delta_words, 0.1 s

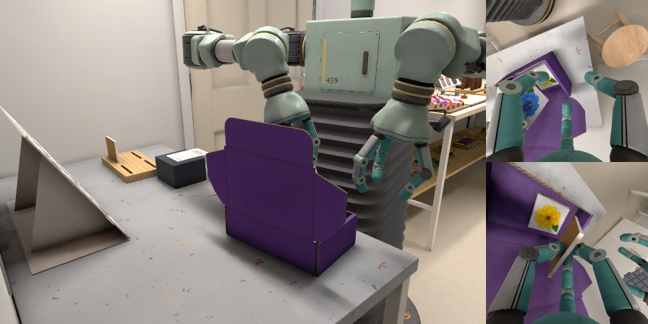R 110 248 666, 28 92 -26, 68 -38 -63, 2, tips 0 -13 147, 5 5 146, -6 4 145. L 237 253 585, -18 98 6, 75 18 -64, 64, tips 0 40 147, 35 -20 147, -35 -20 147. Base. Camera 416, -1 33 94, 100 3 0

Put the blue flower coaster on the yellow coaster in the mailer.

R right 1 down 48 near 10 tipnear 3 tipright 3 open 6t500519490i481487486m519488486 L right 0 tipaway 0 close 1t500500500i500500500m499500500 B500500500
